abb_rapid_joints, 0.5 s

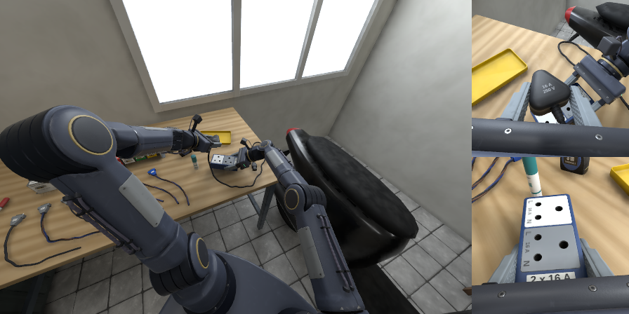R joints -31 95 4 21 38 67 89, 525 339 45, -28 79 -54, 95 32 -2, 70. L joints 42 5 9 114 64 27 67, 494 388 197, 80 -17 -57, -28 -96 -10, 50. Torso joints 457. Camera 45 41 672, 62 33 -72, 47 -88 0
T_ROB_R: MoveAbsJ [-31.2,94.8,4.0,20.6,38.1,66.7,89.4], vmax, fine, tool0;
T_ROB_R: g_MoveTo 69.8;
T_ROB_L: MoveAbsJ [42.2,5.0,8.9,113.5,64.1,26.8,66.6], vmax, fine, tool0;
T_ROB_L: g_MoveTo 50.5;
Set_torso [456.7];

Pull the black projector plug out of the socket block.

T_ROB_R: MoveAbsJ [-30.6,99.1,3.9,15.9,37.6,67.8,88.8], vmax, fine, tool0;
T_ROB_R: g_MoveTo 60.0;
T_ROB_L: MoveAbsJ [42.2,5.0,8.9,113.5,64.1,27.0,66.7], vmax, fine, tool0;
T_ROB_L: g_MoveTo 40.6;
